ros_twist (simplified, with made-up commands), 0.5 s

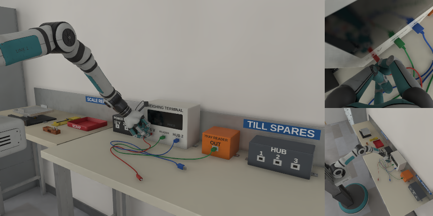R 828 -58 50, 46 -49 -74, -84 1 -54, 29, tips 0 31 93, -6 2 129, 13 13 141, -12 15 143, 17 6 111. Base. Camera -189 -672 438, 87 45 -21, 46 -89 0

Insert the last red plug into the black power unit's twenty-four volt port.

twist: {linear: {x: 0.000, y: 0.000, z: 0.000}, angular: {x: 0.00, y: 0.00, z: 0.00}}
gripper: {position: 0.032}
thumb: {thumb_x: 0.000, thumb_y: 0.000, thumb_z: 0.000}
index: {index_x: 0.000, index_y: 0.000, index_z: 0.000}
middle: {middle_x: -0.001, middle_y: 0.004, middle_z: 0.004}
ring: {ring_x: 0.002, ring_y: 0.001, ring_z: 0.003}
little: {little_x: 0.000, little_y: 0.000, little_z: 0.000}
cmd_vel: {linear: {x: 0.001, y: 0.000}, angular: {z: 0.000}}
